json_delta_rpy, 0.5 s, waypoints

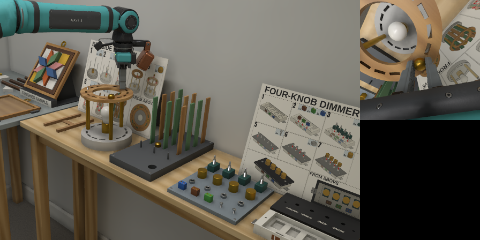R 730 -226 199, 0 0 -100, 75 66 0, 21. Camera -409 -1043 619, 83 42 -36, 47 -88 7

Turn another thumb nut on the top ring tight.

{"arm": {"position": {"x": -0.4, "y": -0.1, "z": -0.4}, "rotation": {"roll": 0.2, "pitch": 0.1, "yaw": -65.8}, "grip": 0.10}}
